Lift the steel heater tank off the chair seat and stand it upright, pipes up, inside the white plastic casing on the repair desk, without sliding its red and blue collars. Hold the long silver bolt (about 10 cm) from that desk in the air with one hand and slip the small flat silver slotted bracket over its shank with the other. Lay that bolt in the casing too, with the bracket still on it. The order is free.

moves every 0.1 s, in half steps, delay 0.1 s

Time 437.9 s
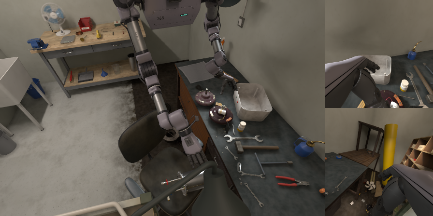C547 R538694349535593491522483404096t515488623i526605624m505606625r484606622l460602603e475628442 L607697470514588454406497465096t515512623i526395624m505394625r484394622l460398603e580614554

hold
Lm500502500
Lm500519499r501511501l500502501
Lm500544485r504542494l505524507
Lm500555462r505563467l511553495
Li500501500m500541456r503550447l512560467
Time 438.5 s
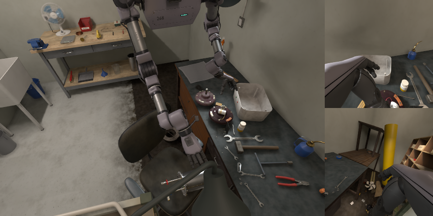C547 R538694349535593491522483404096t515488623i526605624m505606625r484606622l460602603e475628442 L607697470514588454406497465086t515512623i526395624m505428617r487423620l464413609e580614554

Lm500517469r501522457l507538454
Lm500504487r500504479l501510466
Li500499500m500501494r500501493l499498485
Lm500500496r500500495l500499494
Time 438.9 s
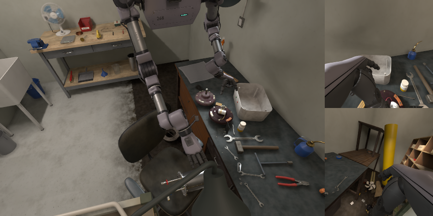C547 R538694349535593491522483404096t515488623i526605624m505606625r484606622l460602603e475628442 L607697470514588454406497465071t515512623i526395624m505456577r489461569l473462563e580614554

Rm500498500 Lm500500497l500500496
Rm500481499r501490501l500498501
Rm500456485r504458494l505476507
Rm500445462r505437467l511447495
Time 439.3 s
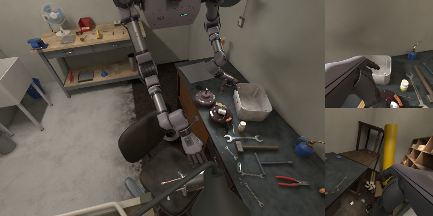C547 R538694349535593491522483404091t515488623i526605624m505584623r485590623l462595606e475628442 L607697470514588454406497465072t515512623i526395625m505456575r489460566l473462559e580614554

Ri500499500m500459456r503449447l512440467
Rm500483469r501478457l507462454
Rm500496487r500496479l501490466
Ri500501500m500499494r500499493l499502485
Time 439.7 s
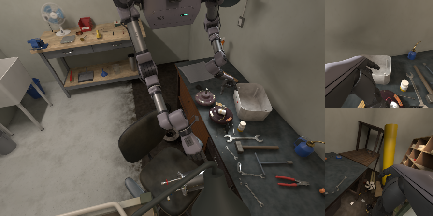C547 R538694349535593491522483404071t515488623i526604625m505544579r489540571l473537566e475628442 L607697470514588454406497465072t515512623i526395625m505456575r489460566l473462559e580614554

Rt500502501i500499501m500500496r500500495l500501494
R494500501t500501500i500499500m500500497l500500496 L507506497495502494500t500498501i500503501
R489500502499502497500i500498501 L516516491487506486500t500491502i499509502m500500498r500500499l500500499
R464502509497504493500t500501500 L519522486481512482500t500497501i500503501m500500499r500499500l500501500
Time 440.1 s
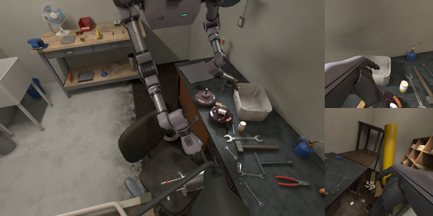C547 R537694349535593491522482404070t515489623i526603625m505544575r489540566l473538560e474629443 L609699469517585450406500467067t515510624i525399626m505456574r489460566l473462559e579615554

R436504519495508489500t500503501i500498501 L520520482479518481500t500492502i500506501l500501500
R416504527494510488500 L514516480479520481500t500488502i499510502m500500498r500500498l500500498
R414500533492510487500i500499500 L510514475478524482500t499500500i500501500m500500501r500501500l500499500
R416494537489510488500t500503501i500497500 L505510472480528486500t500493501i500507501m500500499r500500499l500499500
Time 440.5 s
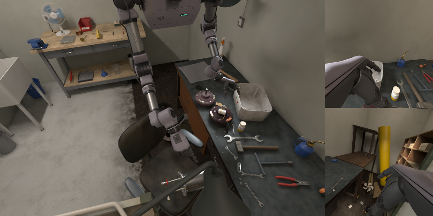C547 R521694354542589485514477404066t515491624i525601626m505544575r489540566l473538559e464634454 L612702463519574435402509481053t515500626i525407628m505456573r489460565l473462558e574617553

R418492541488510489500t500509502i500493502m500500499r500501499l500500499 L502508470482530487500t500506498i501494498m500500502r500500501l500500502
R420490542488510492500t500501500i500503499r500501500l500499500 L498506467485530490500t500501499i500499499r500500501
R424486542489510495500t500501499i501503498 L495506465487532491500m500500501
R426484546488510496500t500500499r500500501l500500501 L493506464489534495500t500489501i499511501m500500498r500500499l500500498
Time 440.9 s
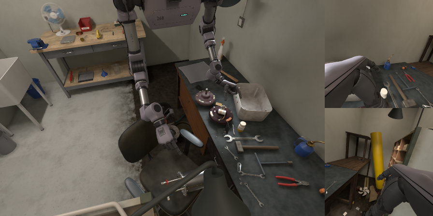C547 R504691362546585474506468405059t515496625i525596627m505544574r489541566l473537559e454637470 L611703456508564424401516503057t515503625i525405626m505456574r489460566l473462560e572620550

R426484546490510498500i500502499m500500501 L489508463492534497500t500501499i500499499m500500501r500500501l500500499
R424482547491510499500t500503500i500499498 L490506462495534497500t500499499i500500499m500500501
R425480545490512500500t500505501i501502500m500499500r500500499l500500499 L487508459498536499500t500501499i500499499m500500501r500500501l500500501
R425480548491512503500t500515501i500492501m500500497r500500497l500500498 L489512460503536499500t500496499i499504499
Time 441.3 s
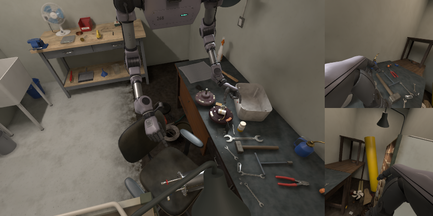C547 R490688371545582466499462407055t515498625i525594627m505544574r489540566l473538560e448637481 L609705449491561422405518525053t515500624i525407626m505456575r489460566l473462559e573622547

R429482546493512503500t500501500i501504499m500500499r500499500l500500499 L491512460507534500500t501494500i500505500
R426480544495514504500t500500499i500501498m500500501r500500501l500500501 L492516458511534498500t501484500i499515500m500500497r500500497l500500498
R429482543495514507500i500503497m500500502e472480558 L496518461516532499500t500499498i500502498m500500499r500500499l500500501
R437484539497512508500t500501497i500498498e475482551 L501516464516526499500t500499493i500501493m500500501l500500501e510516468
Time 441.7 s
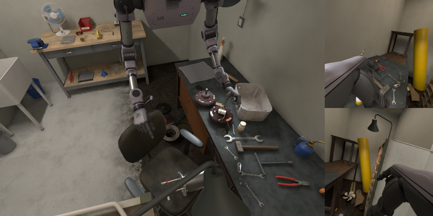C547 R472683381538582457491457410050t515503625i525593627m505543574r489540566l473537560e438633498 L606709439470567433416514552035t516488624i524419625m505456573r489460565l473462558e577625540

R451488529499512504500t500502497i500494497e472484537 L503514471514518497500t500497499i500501500m500500501l500499500e490520466
R458490522499510504500i500497499 L500514476516512499500t501484498i499516498m500500497r500499498l500500497e488518472
R460490523501508506500t500505498i500496500 L501512474516510499500t500501496i500500496m500500501r500500501l500501500
R450488531503510507500t500501498i500499498e478482536 L510514468519510494500i501496493m500500501l500501501
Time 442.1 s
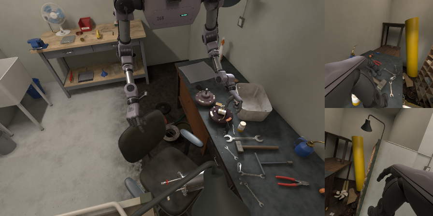C547 R462681387532583455486457411044t515506622i524588625m505543574r489540566l473538560e432629505 L606711434463575445423508563025t516481620i523426621m505457572r489460564l473462558e576629533

R439486536503514509500t500503500i500495500e488478542 L513518463523510492500t499508495i501493494m500500502
R434486539508514510500t499498500i500501499e490476546 L518518456528508491500t500500494i500500495
R430486541509514511500t500502495i500498495e475470543 L523516453532502488500t500494499i500506499m500500499r500500499l500499499
R430486541514514512500t500503493i500498493 L523510450532496486500t500501499i500499499m500500501r500499500l500499500
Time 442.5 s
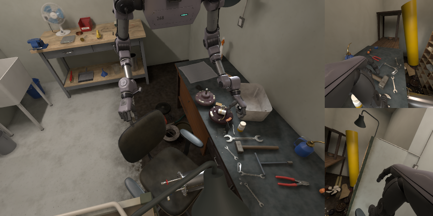C547 R448678395523587456480460411041t515508620i524586623m505543574r489540566l473538560e427624514 L610715425466586463426500568033t516487614i524421614m505457574r489460566l473463559e577633522

R425486545517514514500t500504493i500497493 L521506449531492483500t500499496i500501495r500499500
R433484544520514514500t500503495i500496493 L521498449530490482500t500499494i500501495m500500501r500500501l500500501
R436482543523512513500t500506499i499494499m500500499r500500499l500500499 L518492447528486481500t500496495i500504496
R445482540526508511500t500500499i500500499m500500499r500499500l500500499 L512484445526482479500t500496498i500504499
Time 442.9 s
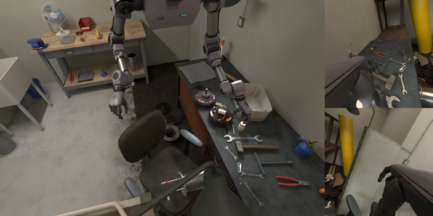C547 R432675405511594467475471408033t516513613i524580614m505543574r489540566l473538560e416615520 L615716415479596481421495561030t516485609i524423610m505457575r489460566l473462559e574637508

R453480536529506511500t500502496i500498496m500500501l500500499 L503478443525482478500i500502499m500500499r500500499
R464478531530504509500t500502495i500498494m500500501l500500501 L497470442524480480500t500490498i499509497m500500497r500500497l500500498
R475478529530500509500t500504497i500496496l500500501 L491462443522480479500t500497500i500502500m500500499r500500499l500501500
R483476525528498509500m500500499r500501500 L488468458516484484500t500498500i500501501
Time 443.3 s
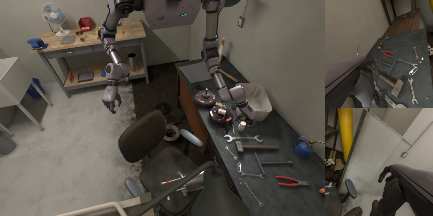C547 R424671413503599488474489404028t516516608i524577610m505543575r489539566l473537560e402606518 L615710404496600496412498548019t516477608i523430608m505457573r489460565l473462559e567637490

R489476519524498507500t500510498i499490497m500500497r500501498l500500498 L490482476508492491500t501495499i500504500m500500499r500500499l500500499
R495484514517498504500t500501500i500498500m500500499r500501500l500500499 L497492491503496495500t500501500i500500501m500500501r500500501l500499500
Rm500500501l500500501 Lt500499500i500503500
Rr500500501l500500501 Lt499503501i500498501l500500501
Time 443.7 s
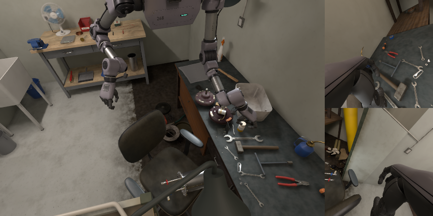C547 R422667417500600500475500403023t516520608i523572609m505543573r489541566l473537559e395602514 L614707401500600500410500544018t516477608i523431609m505457574r489460565l473462559e565637485

hold
R498500499i500501500
Li500499500 B504497503
B511491509
B521483516
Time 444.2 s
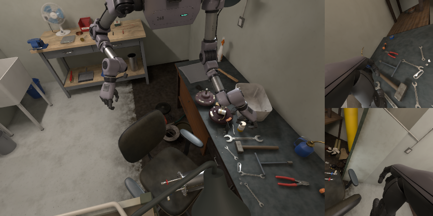C547 R422668415500600500476500403025t515518609i523574610m505543574r489540566l473538560e394602511 L614707401500600500410500544020t515478608i523430610m505457574r489460566l473462559e564637484

B530475522
B538469528
B543465533
B549461537
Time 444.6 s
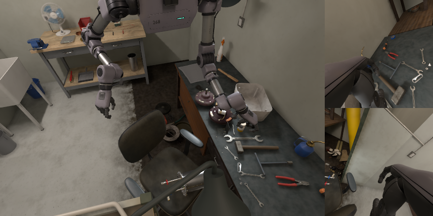C547 R420667394500600500483500401025t515518609i523574610m505543574r489540566l473538560e385602484 L613707393500600500407500537020t515478608i523429610m505457574r489460566l473462559e556637471

B551460538
B552459539
L500500500 B550460538
B546463535
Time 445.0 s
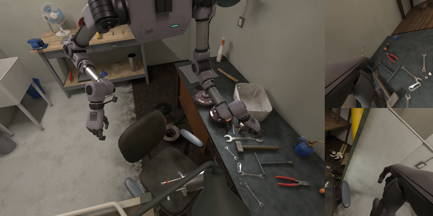C547 R420667363500600500493500400025t515518609i523574610m505543574r489540566l473538560e377602454 L612707382500600500404500528020t515478608i523429610m505457574r489460566l473462559e549637456

B542467532
B536472527
B527478521
B518484514
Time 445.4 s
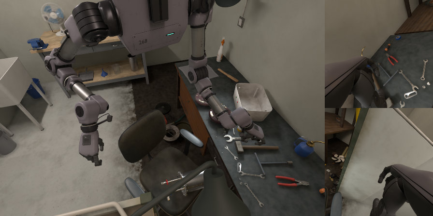C547 R423667334500600500503500400025t515518609i523574610m505543574r489540566l473538560e371602421 L612707371500600500402500518020t515478608i523429610m505457574r489460566l473462559e542637440

B509492507
hold
hold
hold
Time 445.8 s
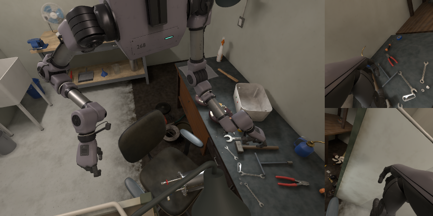C547 R425667327500600500505500400025t515518609i523574610m505543574r489540566l473538560e370602412 L613707368500600500401500516020t515478608i523429610m505457574r489460566l473462559e541637435

hold
hold
hold
R500504500 L500504500
R500512500e500512500 L500512500e500512500
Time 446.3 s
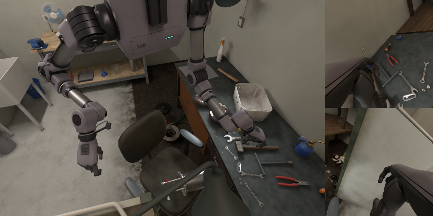C547 R425667327500600500505500400025t515518609i523574610m505543574r489540566l473538560e370602412 L613707368500600500401500516020t515478608i523429610m505457574r489460566l473462559e541637435

R500524500e497524498 L500524500e500528500
R500536500e497536498 L500536500e499540502
R500546500e503546502 L500546500e500542500
R500554500e512554508 L500554500e502542497
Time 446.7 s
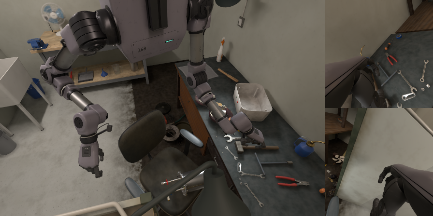C547 R425674327500600500505500400025t515518609i523574610m505543574r489540566l473538560e370609412 L613714368500600500401500516020t515478608i523429610m505457574r489460566l473462559e541644435

R500550500e508550506 L500550500e501542498
R502544501e503544502 L500544500e500542500
R500542500e500542500 L500542500e500542500
R500542500e500542500 L500542500e500542500
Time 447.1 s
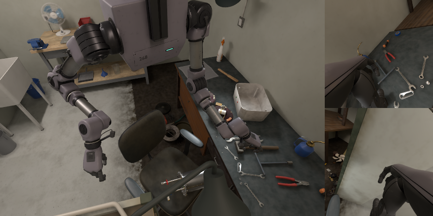C547 R425684327500600500505500400025t515518609i523574610m505543574r489540566l473538560e372620413 L613724368500600500401500516020t515478608i523429610m505457574r489460566l473462559e541653434

R500538500e497540498 L500540500e500542500
R500540500e498540499 L500540500e499542502
R500540500e500540500 L500540500e500540500
R500544500e502542501 L500542500e500540500
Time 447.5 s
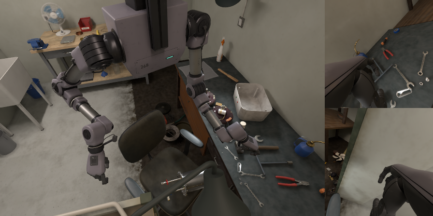C547 R425692327500600500505500400025t515518609i523574610m505543574r489540566l473538560e372626413 L613732368500600500401500516020t515478608i523429610m505457574r489460566l473462559e541660434

R500542500e500542500 L500542500e500542500
R500540500e498542499 L500542500e500542500
R500538500e498540499 L500540500e500542500
R500540500e498540499 L500540500e499542502
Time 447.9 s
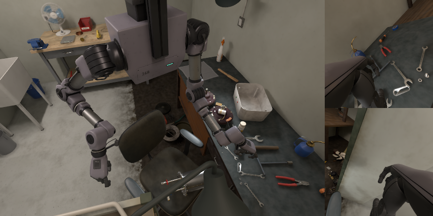C547 R425701327500600500505500400025t515518609i523574610m505543574r489540566l473538560e372635413 L613741368500600500401500516020t515478608i523429610m505457574r489460566l473462559e541669434

R500542500e498542499 L500542500e500542500
R500540500e498540499 L500540500e500540500
R500536500e493536495 L500534500e499542502
R500524500e488524489 L500522500e497538505
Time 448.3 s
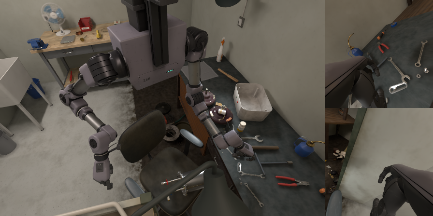C547 R425711327500600500505500400025t515518609i523574610m505543574r489540566l473538560e371646413 L613751368500600500401500516020t515478608i523429610m505457574r489460566l473462559e541680435

R500512500e491512492 L498512499e498522503
hold
hold
hold
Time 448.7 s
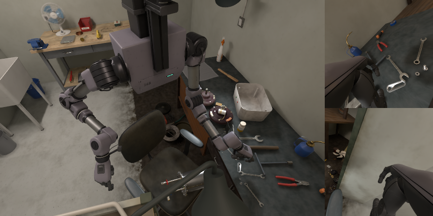C547 R425713327500600500505500400025t515518609i523574610m505543574r489540566l473538560e370647412 L612753368500600500401500516020t515478608i523429610m505457574r489460566l473462559e540683435

hold
L500522500
L499542497
L498552496
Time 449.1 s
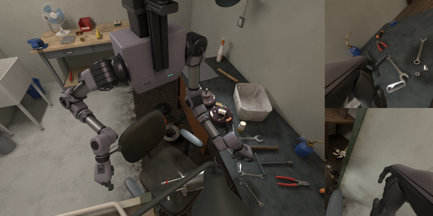C547 R425713327500600500505500400025t515518609i523574610m505543574r489540566l473538560e370648412 L613756368500600500401500516020t515478608i523429610m505457574r489460566l473462559e541682433

L498546496
L498538499
L500528500
L500522500
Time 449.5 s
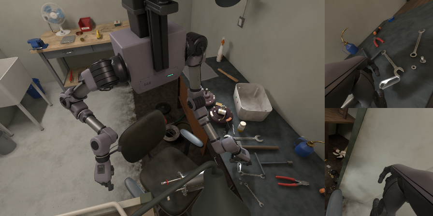C547 R425713327500600500505500400025t515518609i523574610m505543574r489540566l473538560e370648412 L612765368500600500401500516020t515478608i523429610m505457574r489460566l473462559e544682430

L500518500
L500512500
hold
hold
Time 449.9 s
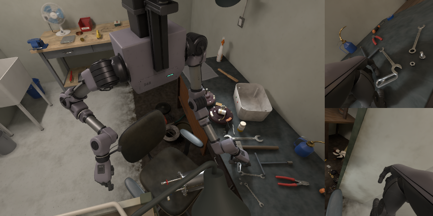C547 R425713327500600500505500400025t515518609i523574610m505543574r489540566l473538560e370648412 L612768368500600500401500516020t515478608i523430609m505457574r489460566l473462559e545681429

L500506500
L500508500
Lt501500501
Li500499501
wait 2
Lt501497501i500502501
Lt501495501i500504501
hold
Li499504500
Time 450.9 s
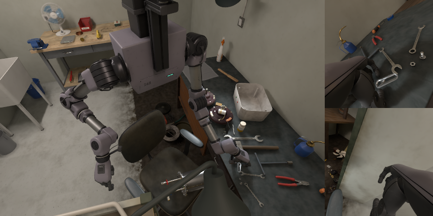C547 R425713327500600500505500400025t515518609i523574610m505543574r489540566l473538560e370648412 L613768367500600500401500516018t515477608i523432609m505457574r489460566l473462559e545681428

Lt500497500i499505500
hold
Lt500497501i499504501
Lt501497501i500504501
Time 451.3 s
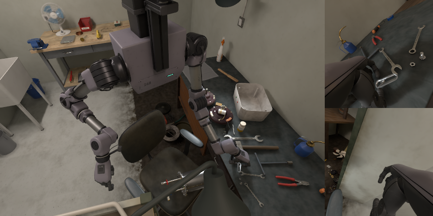C547 R425713327500600500505500400025t515518609i523574610m505543574r489540566l473538560e370648412 L613768367500600500401500516014t515475608i522436609m505457574r489460566l473462559e545681428

Lt500496501i499504501
Lt500496500i499505500
Lt500496500i499505500
Lt500496500i499505500
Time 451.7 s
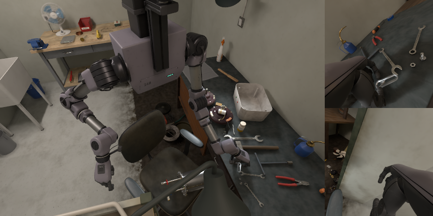C547 R425713327500600500505500400025t515518609i523574610m505543574r489540566l473538560e370648412 L613768367501600500401501516010t515473608i522440610m505457574r489460566l473462559e545681428

Lt501499500i500501500
Lt501496499i500503498m500500499r500500499l500500499
Lt501493498i499506497m500500497r500500497l500500497
Li499507496
Lt501492498i499508496m500500497r500500497
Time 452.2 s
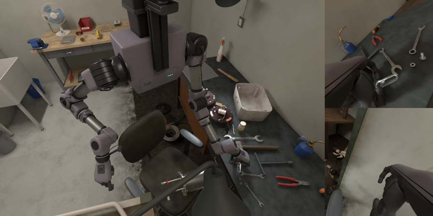C547 R425713327500600500505500400025t515518609i523574610m505543574r489540566l473538560e370648412 L613768367501600500401501516009t515472608i522440609m505456572r489460564l473462557e545681428

Lm500500497r500500497l500500498
L497506508m500500497l500500498
L500502514m500500497r500500497l500500498
L502498518m500500497l500499498
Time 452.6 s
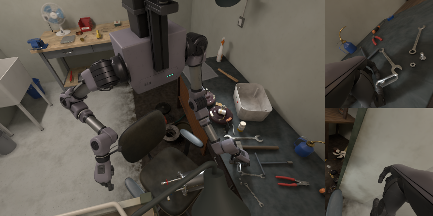C547 R425713326500600500505500400025t515518609i523574610m505543574r489540566l473538560e370648412 L613768367500600499401500516009t515472608i522440609m505456568r489460561l473462555e545681428

L503490517m500500497r500499497l500499498
L504482512
L503474507m500500497r500499498l500499498
L502462504
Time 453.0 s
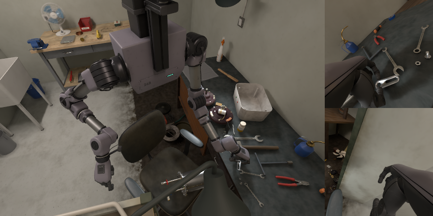C547 R425713327500600500505500400025t515518609i523574610m505543574r489540566l473538560e370648412 L613765371500600500401500516009t515472609i522441609m505456565r488459557l473461552e544682433

L502446504
L502428501m500499499r500499499l500499499
L500410500
L499400497500504500500
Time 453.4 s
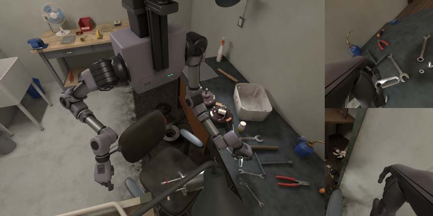C547 R425713327500600500505500400025t515518609i523574610m505543574r489540566l473538560e370648412 L614752371500600500401500516009t515472609i522441609m505456563r488458556l472460551e541683437

L499394494499508497500
L497398491497516493500
L491404484495524487500
L491414482494530484500
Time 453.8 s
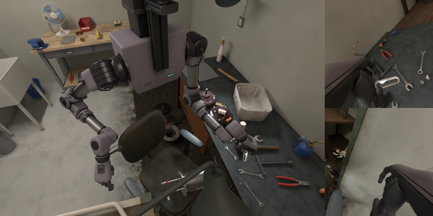C547 R425713327500600500505500400025t515518609i523574610m505543574r489540566l473538560e370648412 L613727369506600497404506527009t515472609i522441609m505455563r488458556l472460551e537683442

L492430480493532485500
L493438478491534484500
L492444480493532483500
L492444480493532483500
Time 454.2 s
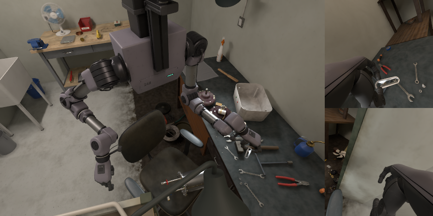C547 R425713327500600500505500400025t515518609i523574610m505543574r489540566l473538560e370648412 L612713364516598490414519548009t515472609i522441609m505455563r488458556l472460551e534684445

L492442480491532484500
L494444481491532484500
L494442481491534484500
L492442480491534484500
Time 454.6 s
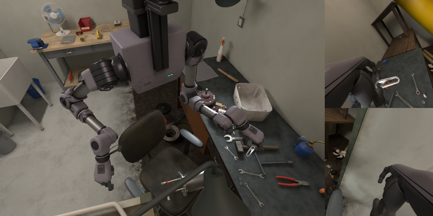C547 R425713327500600500505500400025t515518609i523574610m505543574r489540566l473538560e370648412 L610702360524595480429531564009t515472609i522441609m505455563r488458556l472460551e534684447

L494444481491532484500t502491496i499507497r500499500
L494446481493530485500
L494448484493530485500
L495458487494524488500
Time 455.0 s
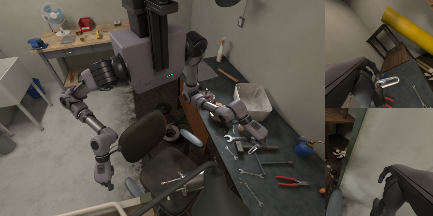C547 R425713327500600500505500400025t515518609i523574610m505543574r489540566l473538560e370648412 L609689355529590468453543577009t515472608i522440610m505455563r488457556l472460551e539683450

L497470491496518492500
L498482492496512495500
L499492497
L498498499
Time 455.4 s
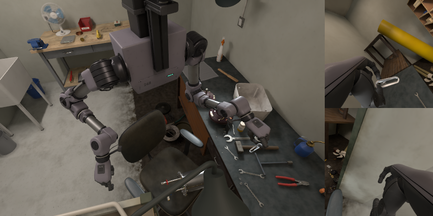C547 R425713327500600500505500400025t515518609i523574610m505543574r489540566l473538560e370648412 L609684353530588463462546580009t515472608i522440610m505455563r488457556l472460551e542683452

hold
hold
B500501502
B500504507
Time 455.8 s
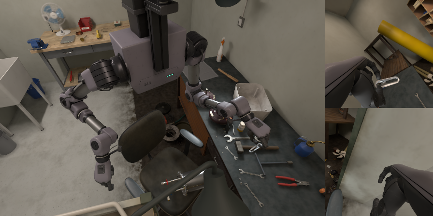C547 R425713327500600500505500400025t515518609i523574610m505543574r489540566l473538560e370648412 L609684353530588463462546580009t515472608i522440610m505455563r488457556l472460551e542683451

B501509515
B503513523
B504517531
B504521538
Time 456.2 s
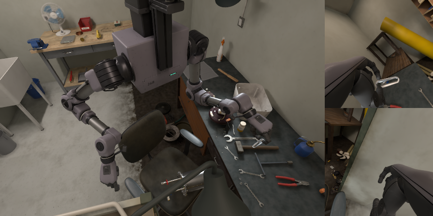C547 R436713325500600500512500401025t515518609i523574610m505543574r489540566l473538560e376648406 L618684363532588465457547577009t515472608i522440610m505455563r488457556l472460551e545683457

B504526546
B504529552
B505533558
B506536563
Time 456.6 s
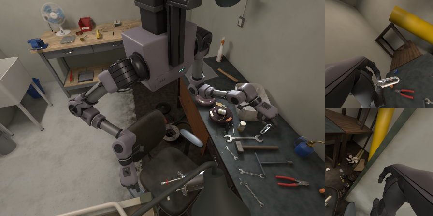C547 R464713324500600500527500404025t515518609i523574610m505543574r489540566l473538560e392648395 L638684390537588470446547570009t515472608i522440610m505455563r488457556l472460551e552683471

L502500501 B506538568
B506541575
B505542576
B506545580
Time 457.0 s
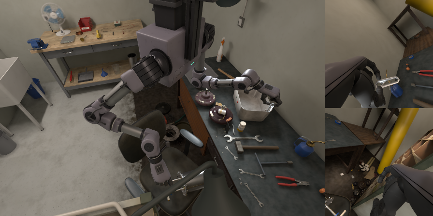C547 R503713329500600500547500412025t515518609i523574610m505543574r489540566l473538560e417648384 L658684431542588478432547557009t515472608i522440610m505455563r488457556l472460551e557683492

B506546582
B506546583
B506548585
Lt502492497i499509495 B506548585
